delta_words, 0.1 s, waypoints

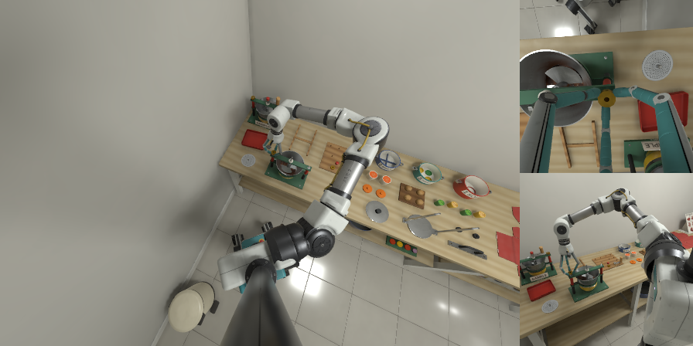R 79 891 521, 0 100 -1, -54 1 84, 23, tips 0 -17 200, 15 9 200, -17 8 200. Camera 1892, 0 92 40, 100 0 0

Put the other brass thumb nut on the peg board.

R right 41 up 46 away 2 cw 29 close 14t500508497i491493498m514496495
